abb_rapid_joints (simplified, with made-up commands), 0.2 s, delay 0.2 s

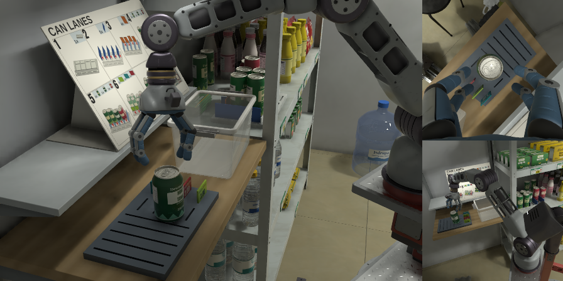R joints 31 37 69 17 72 -21, 913 -287 161, 19 21 -96, 95 -27 13, 76, tips 18 -46 146, 18 46 146, -18 45 147, -18 -46 147. Torso joints 351. Base. Camera 1387 407 600, -59 -68 -44, -75 66 -1
MoveAbsJ [31.2,36.8,69.2,17.2,71.6,-21.3], v10, fine, tool0;
g_MoveTo 75.7;
Set_thumb [18.3,-45.9,146.3];
Set_index [18.4,45.8,146.4];
Set_middle [-18.4,44.7,146.5];
Set_ring [-18.4,-45.5,146.6];
Set_torso [350.7];
Set_base [0.0,0.0,0.0];

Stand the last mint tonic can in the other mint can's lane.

MoveAbsJ [26.1,23.3,94.9,9.0,36.8,12.1], v600, fine, tool0;
g_MoveTo 75.1;
Set_thumb [18.3,-45.8,146.3];
Set_index [18.4,45.2,146.4];
Set_middle [-18.4,44.5,146.3];
Set_ring [-18.4,-45.3,146.3];
Set_base [-0.1,0.1,0.0];
